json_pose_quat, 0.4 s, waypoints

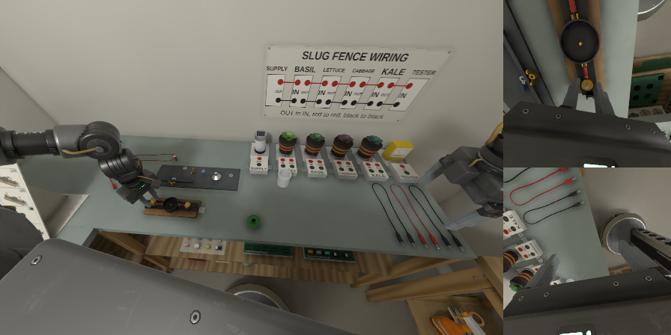R 428 -354 271, 0 0 -100, -100 -7 0, 110. L 352 470 54, 0 0 -100, -98 22 0, 26. Base. Camera 126 19 616, 64 16 -75, 24 -97 0
{"right": {"position": [0.428, -0.354, 0.271], "rotation": [0.001, -0.731, 0.682, 0.002], "gripper": 0.110}, "left": {"position": [0.352, 0.470, 0.054], "rotation": [0.002, 0.626, -0.780, -0.001], "gripper": 0.026}, "base": [0.000, 0.000, 0.000]}

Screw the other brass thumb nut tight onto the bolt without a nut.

{"right": {"position": [0.428, -0.355, 0.271]}, "left": {"position": [0.352, 0.470, 0.057], "rotation": [0.002, 0.924, -0.383, 0.000]}}
